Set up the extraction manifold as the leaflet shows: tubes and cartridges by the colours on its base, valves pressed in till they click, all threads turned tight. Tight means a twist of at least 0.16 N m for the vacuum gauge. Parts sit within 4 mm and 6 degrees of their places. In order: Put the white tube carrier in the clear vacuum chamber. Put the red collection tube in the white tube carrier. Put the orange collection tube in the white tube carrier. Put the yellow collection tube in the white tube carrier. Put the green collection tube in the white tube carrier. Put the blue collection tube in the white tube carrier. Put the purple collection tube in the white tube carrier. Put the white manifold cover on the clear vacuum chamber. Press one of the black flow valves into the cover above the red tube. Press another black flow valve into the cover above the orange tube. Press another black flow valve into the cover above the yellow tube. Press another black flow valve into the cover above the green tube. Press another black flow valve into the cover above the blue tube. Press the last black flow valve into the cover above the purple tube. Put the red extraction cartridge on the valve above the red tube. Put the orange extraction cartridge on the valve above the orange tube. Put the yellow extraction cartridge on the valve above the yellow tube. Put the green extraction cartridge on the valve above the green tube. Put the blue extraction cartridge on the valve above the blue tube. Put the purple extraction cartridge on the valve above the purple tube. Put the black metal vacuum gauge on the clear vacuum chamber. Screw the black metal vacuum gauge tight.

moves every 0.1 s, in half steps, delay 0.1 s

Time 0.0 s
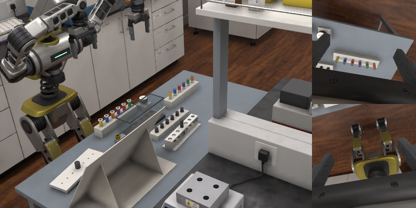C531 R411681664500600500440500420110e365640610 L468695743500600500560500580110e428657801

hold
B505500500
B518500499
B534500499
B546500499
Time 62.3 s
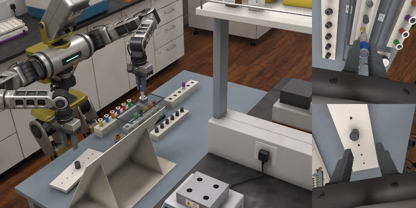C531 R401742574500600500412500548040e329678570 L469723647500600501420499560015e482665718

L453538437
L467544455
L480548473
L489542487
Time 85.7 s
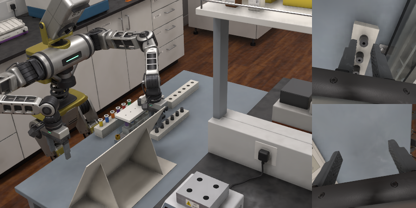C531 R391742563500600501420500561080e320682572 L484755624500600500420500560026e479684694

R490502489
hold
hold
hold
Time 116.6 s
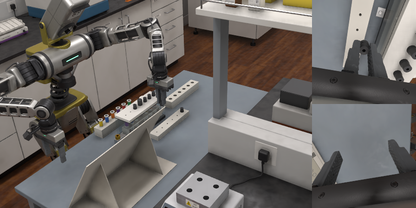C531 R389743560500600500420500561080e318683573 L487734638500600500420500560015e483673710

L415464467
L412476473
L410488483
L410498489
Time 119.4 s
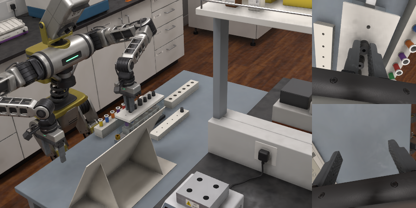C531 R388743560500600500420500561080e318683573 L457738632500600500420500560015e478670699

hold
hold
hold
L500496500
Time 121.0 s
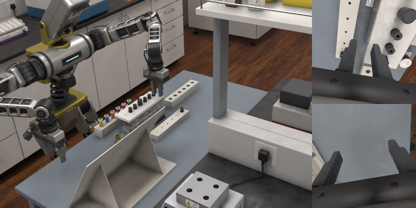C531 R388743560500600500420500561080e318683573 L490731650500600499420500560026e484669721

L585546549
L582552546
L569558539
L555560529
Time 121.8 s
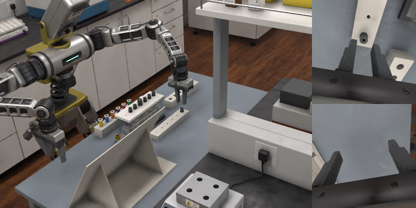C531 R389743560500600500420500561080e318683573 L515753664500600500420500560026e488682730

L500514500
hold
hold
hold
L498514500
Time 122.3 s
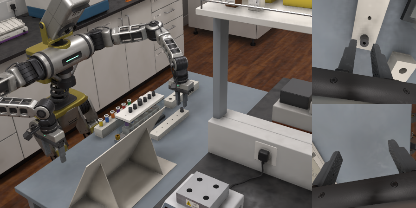C531 R389743560500600500420500561080e318683573 L515755664500600500420500560026e488684729

L498528500
L498532500
L500524500
L500514500
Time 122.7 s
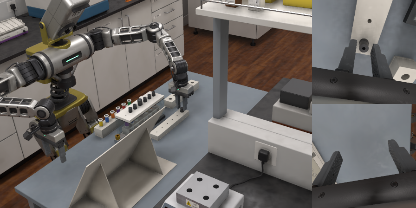C531 R389743560500600500420500561080e318683573 L515761664500600500420500560026e488687729

hold
hold
L500500500500502500481
hold
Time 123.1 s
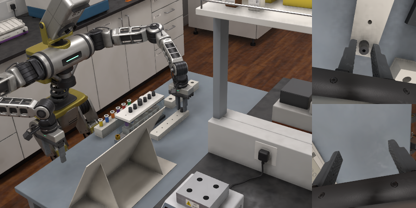C531 R389743560500600500420500561080e318683573 L515761664500600500420500560026e488687729

hold
hold
L500498500
L500488500
L500476500e500484500
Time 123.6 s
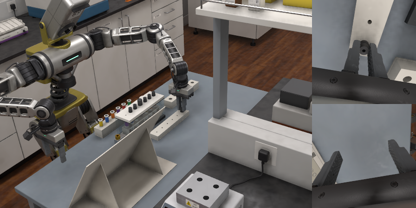C531 R389743560500600500420500561080e318683573 L515761664500600500421500561015e488687729

Re502502500 L500460500e500476502
L497446497e497472503
L482438490
L464430477
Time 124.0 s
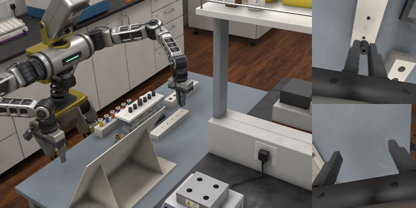C531 R389743560500600500420500561080e318684573 L514752664500600499421500561015e488683729

L443434464
L425438453
L416440449
L416440447
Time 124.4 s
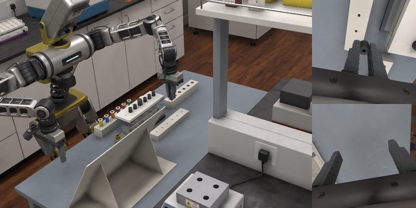C531 R389743560500600500420500561080e318683573 L498736654501600500421501561015e486674725

L418444448e484460455
L417450449
L417458449
L416468449
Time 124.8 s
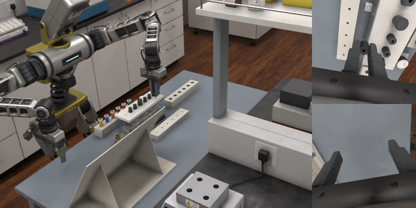C531 R389743560500600500420500561080e318683573 L481725643500600500421501561015e482666715

L416480447
L418488448
L418502448
L419514450
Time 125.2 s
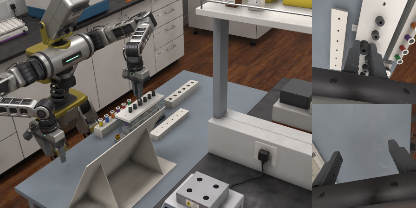C531 R389743560500600500420500561080e318683573 L465722633500600500421500561015e479664706

L436528460
L454536470
L477536486
L493530496e498506491
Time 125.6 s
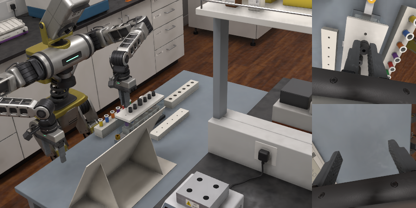C531 R389743560500600500420500561080e318683573 L452728625500600500421500561015e474665695

L500518500
hold
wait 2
L500502500
L500504500
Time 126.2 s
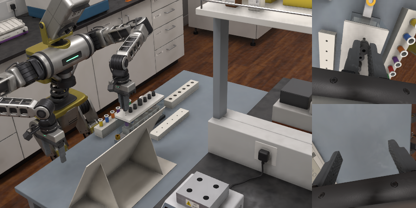C531 R389743560500600500420500561080e318683573 L452731625500600500421500561015e474666693

L500508502
L500512502
L500516500
L500518500
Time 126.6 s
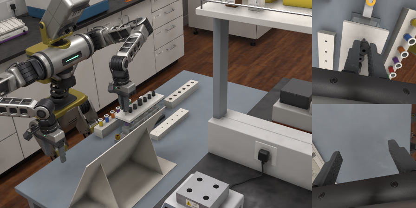C531 R389743560500600500420500561080e318683573 L452733625500600500421500561015e474668693

L500520500
L500524500
L500526500
L500526500
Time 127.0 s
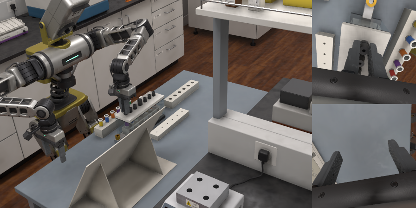C531 R388743560500600500420500561080e318683573 L452736625500600499421500561015e474669693

hold
L500516500
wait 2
L500510500
L500504500502500500511
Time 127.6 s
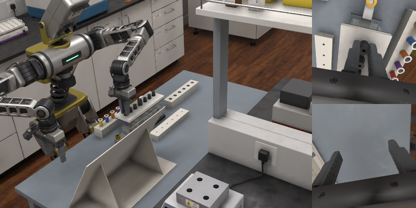C531 R388743560500600500420500561080e318683573 L452738625500600499421501561015e474670693

L500502500
hold
hold
L500496500
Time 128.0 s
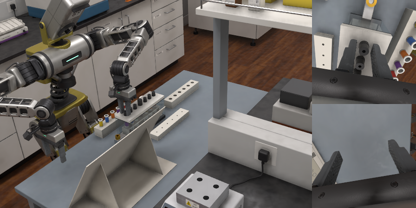C531 R389743560500600500420500561080e318683573 L452738625500600500421500561026e474670692

L500484500
L501468504
L497458520
L494458542
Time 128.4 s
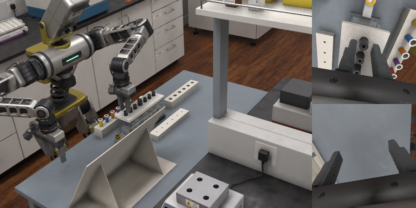C531 R389743560500600500420500561080e318683573 L452732627500600500421500561026e475667695

L490468568
L487484587500500500503
L486508595
L485528597e522498573
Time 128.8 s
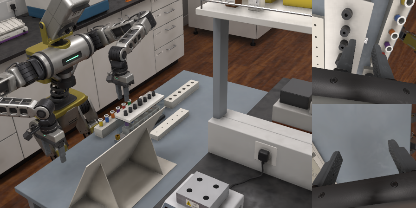C531 R389743560500600500420500561080e318683573 L449729644500600499421501561029e479663709

L485546597e521508569
L486554593e520516564
L488556577e515522549
L491554555e511524529
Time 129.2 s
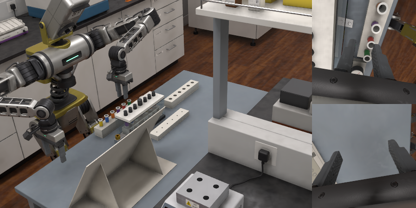C531 R389743560500600500420500561080e318683573 L447738661500600499421501561029e483665720

L495544530e507516512
L498530510e504512499
L500514500
hold
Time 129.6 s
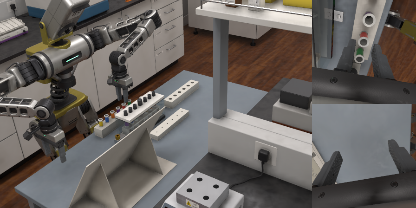C531 R389743560500600500420500561080e318683573 L446746667500600500421500561029e484668724

L500500500
hold
L500502500
L500512500
L500524500
L500530500
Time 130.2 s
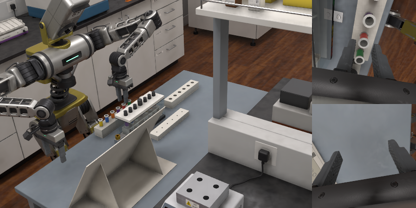C531 R389743560500600500420500561080e318683573 L446747667500600500421500561029e484669723

L502530499
L500526500
L500520500
hold
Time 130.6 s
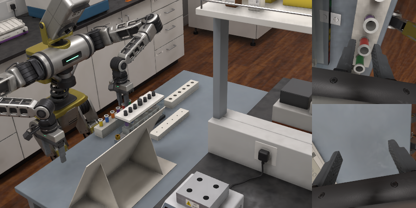C531 R389743560500600500420500561080e318683573 L446753667500600500421500561029e485673721

L500504500
hold
L500500500500498500483
hold
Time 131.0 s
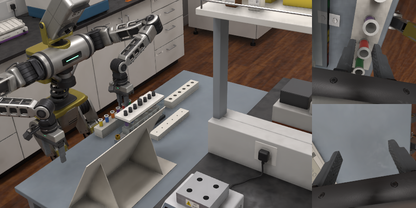C531 R389743560500600500420500561080e318683573 L446755667500600500420500560020e485674721

hold
hold
L500492500
L500476500
L500456500
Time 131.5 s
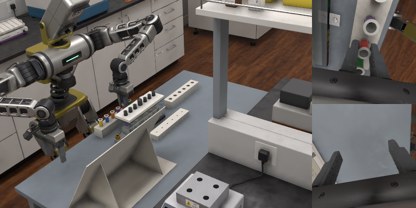C531 R389743560500600500420500561080e318683573 L446754667500600500420500560020e485673721

L500438500
L506426499e490460524
L516420500e489460530
L538420497
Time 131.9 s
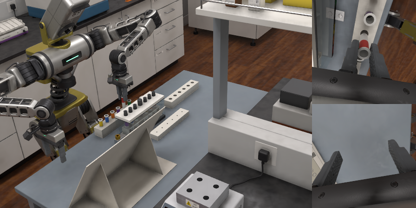C531 R389743560500600500420500561080e318683573 L446742667500600500420500560020e484667725

L564424497
L583432497
L589440497
L592452495
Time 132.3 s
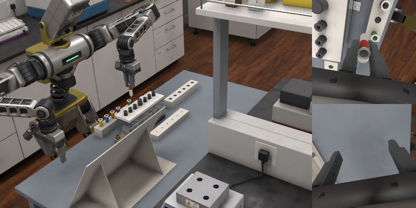C531 R389743560500600500420500561080e318683573 L458726666500600500420500560020e483663734

L592466495
L581480497e499500504
L563492496
L540500497
